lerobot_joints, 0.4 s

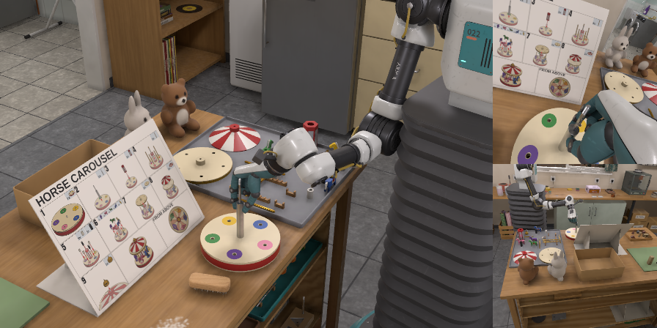R joints 12 3 91 -36 -86 97, 476 -357 925, 34 -2 -94, -7 -100 0, 4, tips 11 32 123, 17 58 126, 6 44 65, -10 41 58, -21 40 53. Torso joints 455. Base. Camera 1430 497 1860, -64 -56 -54, -66 75 0
{"j1.pos": 12.0, "j2.pos": 2.6, "j3.pos": 90.7, "j4.pos": -35.6, "j5.pos": -86.4, "j6.pos": 97.4, "grip.pos": 4, "thumb_x.pos": 11.3, "thumb_y.pos": 32.4, "thumb_z.pos": 122.8, "index_x.pos": 16.9, "index_y.pos": 58.3, "index_z.pos": 125.6, "middle_x.pos": 6.3, "middle_y.pos": 44.1, "middle_z.pos": 65.4, "ring_x.pos": -9.7, "ring_y.pos": 40.5, "ring_z.pos": 58.0, "little_x.pos": -21.3, "little_y.pos": 39.7, "little_z.pos": 53.1, "t1.pos": 454.8, "forward.pos": 0.0, "left.pos": 0.0, "turn_left.pos": 0.0}

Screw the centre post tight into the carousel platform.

{"j1.pos": 11.7, "j2.pos": 2.6, "j3.pos": 91.2, "j4.pos": -35.2, "j5.pos": -86.0, "j6.pos": 96.4, "grip.pos": 6, "thumb_x.pos": 11.4, "thumb_y.pos": 30.2, "thumb_z.pos": 122.9, "index_x.pos": 16.2, "index_y.pos": 60.2, "index_z.pos": 125.6, "middle_x.pos": 6.4, "middle_y.pos": 45.2, "middle_z.pos": 63.8, "ring_x.pos": -9.6, "ring_y.pos": 40.3, "ring_z.pos": 57.4, "little_x.pos": -21.1, "little_y.pos": 40.4, "little_z.pos": 52.3, "t1.pos": 454.8, "forward.pos": 0.1, "left.pos": 0.0, "turn_left.pos": 0.0}
